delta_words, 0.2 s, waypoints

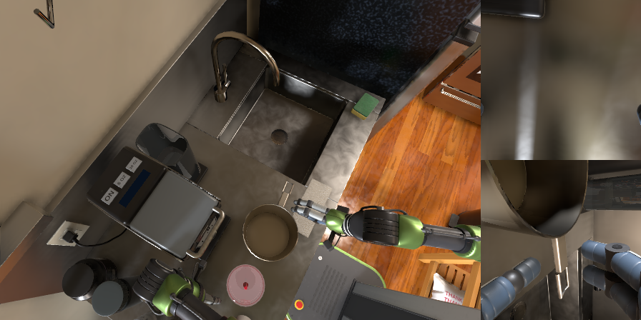R 164 798 135, -80 47 38, -43 -88 20, 34, tips 0 -26 145, 12 25 147, -12 25 147. L -151 885 -87, 0 100 0, 86 0 -51, 126, tips 0 75 145, 12 -74 147, -12 -74 147. Camera 929, -2 94 35, 100 2 0

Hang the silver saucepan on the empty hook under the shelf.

R left 3 down 14 away 10 tipaway 4 tipleft 8 close 12t500504499i500496499m500496499 L right 0 tipaway 0
